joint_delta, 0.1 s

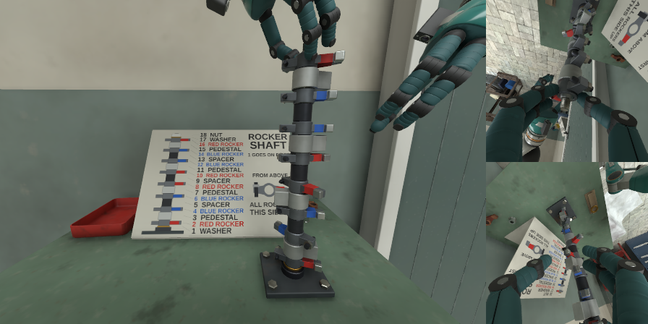R joints -22 117 56 118 134 -55 -117, 424 -205 279, 12 56 -82, -89 42 16, 43, tips 0 -30 145, 12 29 146, -12 30 146. L joints 141 54 -86 101 -50 54 84, 447 -91 372, -2 -60 -80, 98 17 -14, 28, tips 0 22 146, 12 -19 146, -12 -28 146. Torso joints 383. Base. Head 0 11. Camera 188 0 262, 98 0 -19, 0 -100 0

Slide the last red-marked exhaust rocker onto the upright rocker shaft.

R500500500499500500499501t500500500i500500500m500500500 L500500500499500500499502t500501500i500498500m500498500 B500500500
